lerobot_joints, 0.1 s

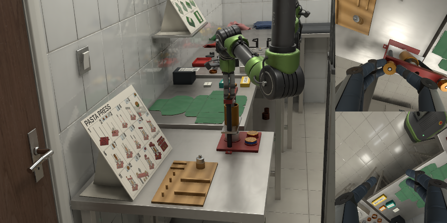R joints 88 9 117 -20 -91 -153, 62 -678 1110, 0 0 -100, 51 86 0, 64, tips 0 -41 145, 12 40 147, -12 40 147. L joints -56 -6 115 13 -71 161, 286 -129 1007, 0 0 -100, 26 -97 0, 19, tips 0 18 143, 12 -18 145, -12 -19 145. Torso joints 787. Base. Camera 37 1556 1522, 26 -91 -32, -96 -26 -7
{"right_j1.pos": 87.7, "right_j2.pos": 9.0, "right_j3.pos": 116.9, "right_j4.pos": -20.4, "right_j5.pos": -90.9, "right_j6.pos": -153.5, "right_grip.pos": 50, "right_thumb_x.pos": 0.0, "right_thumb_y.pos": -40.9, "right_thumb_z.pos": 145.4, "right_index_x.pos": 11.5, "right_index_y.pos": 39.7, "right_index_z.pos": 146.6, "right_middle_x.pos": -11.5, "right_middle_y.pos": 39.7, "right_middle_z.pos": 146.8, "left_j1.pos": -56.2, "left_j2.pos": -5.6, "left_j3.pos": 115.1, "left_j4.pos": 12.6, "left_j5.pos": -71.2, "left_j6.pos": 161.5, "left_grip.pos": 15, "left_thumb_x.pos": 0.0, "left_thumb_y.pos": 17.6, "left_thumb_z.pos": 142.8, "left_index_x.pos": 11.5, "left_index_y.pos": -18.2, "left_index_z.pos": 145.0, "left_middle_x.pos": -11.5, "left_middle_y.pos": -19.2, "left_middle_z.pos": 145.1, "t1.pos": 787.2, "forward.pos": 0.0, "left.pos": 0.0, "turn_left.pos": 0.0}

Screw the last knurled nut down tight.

{"right_j1.pos": 87.7, "right_j2.pos": 9.0, "right_j3.pos": 116.9, "right_j4.pos": -20.4, "right_j5.pos": -90.9, "right_j6.pos": -153.5, "right_grip.pos": 50, "right_thumb_x.pos": 0.0, "right_thumb_y.pos": -41.0, "right_thumb_z.pos": 145.5, "right_index_x.pos": 11.5, "right_index_y.pos": 40.3, "right_index_z.pos": 146.7, "right_middle_x.pos": -11.5, "right_middle_y.pos": 40.2, "right_middle_z.pos": 146.8, "left_j1.pos": -52.2, "left_j2.pos": -3.5, "left_j3.pos": 113.1, "left_j4.pos": 27.9, "left_j5.pos": -80.2, "left_j6.pos": 136.9, "left_grip.pos": 4, "left_thumb_x.pos": 0.0, "left_thumb_y.pos": -6.4, "left_thumb_z.pos": 130.8, "left_index_x.pos": 11.5, "left_index_y.pos": 1.7, "left_index_z.pos": 136.3, "left_middle_x.pos": -11.5, "left_middle_y.pos": 1.4, "left_middle_z.pos": 137.0, "t1.pos": 787.3, "forward.pos": -0.1, "left.pos": 0.2, "turn_left.pos": 0.0}
